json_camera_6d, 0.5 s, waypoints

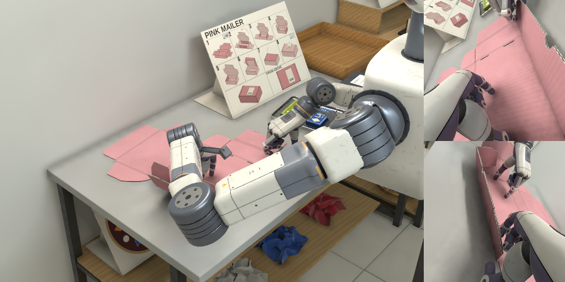R 196 42 1683, -13 86 49, -91 9 -39, 29, tips 16 16 107, 16 77 108, 6 44 75, -10 40 66, -21 39 59. L -16 109 1585, 0 84 55, -35 51 -78, 49, tips 15 -2 124, 15 -88 126, 6 -44 75, -10 -40 66, -21 -39 60. Base. Camera 967, 0 -84 -54
{"right": {"position": [0.196, 0.042, 1.683], "rotation": [0.384, 0.500, -0.776, -0.915, 0.092, -0.393], "gripper": 0.029, "thumb": [0.016, 0.016, 0.107], "index": [0.016, 0.077, 0.108], "middle": [0.006, 0.044, 0.075], "ring": [-0.010, 0.040, 0.066], "little": [-0.021, 0.039, 0.059]}, "left": {"position": [-0.016, 0.109, 1.585], "rotation": [0.935, 0.194, -0.297, -0.354, 0.514, -0.781], "gripper": 0.049, "thumb": [0.015, -0.002, 0.124], "index": [0.015, -0.088, 0.126], "middle": [0.006, -0.044, 0.075], "ring": [-0.010, -0.040, 0.066], "little": [-0.021, -0.039, 0.060]}, "base": [0.000, 0.000, 0.000]}

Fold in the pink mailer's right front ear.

{"right": {"position": [0.146, 0.044, 1.686], "rotation": [0.409, 0.491, -0.769, -0.905, 0.111, -0.411], "gripper": 0.029, "thumb": [0.016, 0.016, 0.106], "index": [0.017, 0.077, 0.108], "middle": [0.006, 0.044, 0.074], "ring": [-0.010, 0.040, 0.066], "little": [-0.021, 0.039, 0.060]}, "left": {"position": [-0.017, 0.125, 1.593], "rotation": [0.935, 0.186, -0.301, -0.354, 0.510, -0.784], "gripper": 0.035, "thumb": [0.015, -0.008, 0.125], "index": [0.015, -0.084, 0.126], "middle": [0.006, -0.044, 0.070], "ring": [-0.010, -0.040, 0.063], "little": [-0.020, -0.039, 0.057]}, "base": [0.000, 0.000, 0.000]}
